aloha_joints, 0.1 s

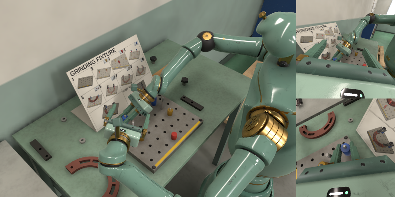R joints 100 -6 -118 68 64 -19 -124, 590 193 87, 45 67 -60, 83 -56 0, 25. L joints 38 65 -15 91 -56 84 -105, 495 309 283, 23 -97 -7, -96 -22 -16, 110. Torso joints 305. Base. Camera 192 858 960, 29 -66 -70, -90 -43 3
[0.660, 1.140, -0.261, 1.597, -0.983, 1.465, -1.831, 1.00, 1.751, -0.104, -2.067, 1.185, 1.116, -0.331, -2.160, 0.23, 0.305, 0.000, 0.000, 0.000]

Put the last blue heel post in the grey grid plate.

[0.659, 1.140, -0.260, 1.597, -0.983, 1.464, -1.831, 1.00, 1.758, -0.111, -2.083, 1.174, 1.141, -0.312, -2.182, 0.00, 0.305, 0.000, 0.000, -0.001]
